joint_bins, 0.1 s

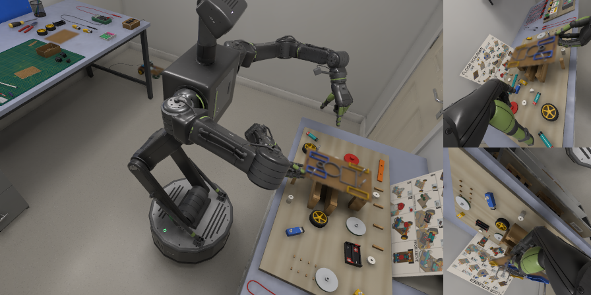R joints 96 18 -121 130 24 -95 -56, 469 -70 985, 100 0 7, 7 -1 -100, 0, tips 15 37 124, 21 51 126, 4 52 126, -12 51 122, -27 49 109. L joints 77 61 -62 102 91 -71 -7, 508 248 1046, -1 0 -100, -71 71 1, 70, tips 15 12 123, 15 -101 125, 6 -44 74, -10 -41 66, -22 -39 59. Torso joints 431. Base. Camera 368 -762 1727, -20 66 -73, 91 40 10

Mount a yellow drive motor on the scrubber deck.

127 127 127 129 126 126 129 0 128 128 128 128 128 128 128 128 128 128 128 128 128 128 128 128 128 128 129 128 128 128 184 128 128 128 128 128 128 128 128 128 128 128 128 128 128 128 128 114 128 128
